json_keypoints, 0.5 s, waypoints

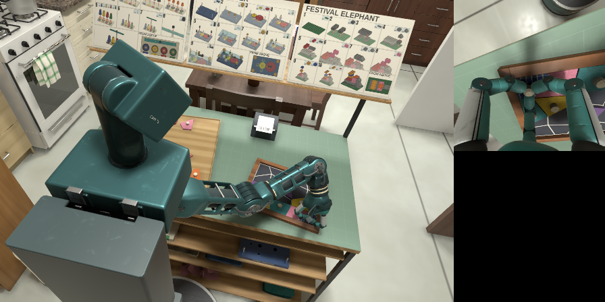R 363 -471 22, 0 0 -100, 77 64 0, 11, tips 0 -14 135, 11 6 136, -13 7 136. Base. Camera -291 -212 965, 70 9 -71, 20 -98 8
{"arm": {"points": [362.6, -470.8, 141.9, 351.2, -481.3, 21.9, 375.0, -461.4, 21.9], "thumb": [0.0, -14.0, 135.1], "index": [10.9, 6.3, 135.6], "middle": [-12.9, 7.4, 135.6]}, "base": [0.0, 0.0, 0.000]}

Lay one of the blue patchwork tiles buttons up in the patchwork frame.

{"arm": {"points": [362.7, -470.4, 133.2, 350.7, -481.6, 13.3, 375.8, -460.5, 13.2], "thumb": [0.0, -15.3, 135.5], "index": [12.0, 6.3, 135.6], "middle": [-13.9, 7.4, 135.6]}, "base": [-0.1, 0.0, 0.000]}
